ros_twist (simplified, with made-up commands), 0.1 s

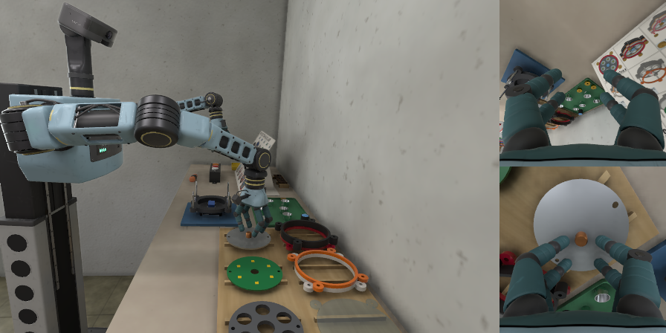R 575 -61 46, 0 0 -100, -76 65 0, 33, tips 19 -25 131, 19 24 131, -19 24 131, -19 -24 131. L 435 410 213, 20 -17 -97, 66 75 0, 53, tips 18 35 131, 19 -35 131, -19 -34 131, -19 34 131. Base. Camera 535 -846 422, 3 97 -23, 100 -2 5

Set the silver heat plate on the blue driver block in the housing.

right_twist: {linear: {x: -0.001, y: -0.002, z: -0.003}, angular: {x: 0.00, y: 0.00, z: 0.00}}
right_gripper: {position: 0.032}
right_thumb: {thumb_x: 0.000, thumb_y: 0.000, thumb_z: 0.000}
right_index: {index_x: 0.000, index_y: 0.000, index_z: 0.000}
right_middle: {middle_x: 0.000, middle_y: 0.000, middle_z: 0.000}
right_ring: {ring_x: 0.000, ring_y: 0.000, ring_z: 0.000}
left_twist: {linear: {x: 0.000, y: 0.000, z: 0.000}, angular: {x: 0.00, y: 0.00, z: 0.00}}
left_gripper: {position: 0.053}
left_thumb: {thumb_x: 0.000, thumb_y: 0.000, thumb_z: 0.000}
left_index: {index_x: 0.000, index_y: 0.000, index_z: 0.000}
left_middle: {middle_x: 0.000, middle_y: 0.000, middle_z: 0.000}
left_ring: {ring_x: 0.000, ring_y: 0.000, ring_z: 0.000}
cmd_vel: {linear: {x: 0.000, y: 0.000}, angular: {z: 0.00}}
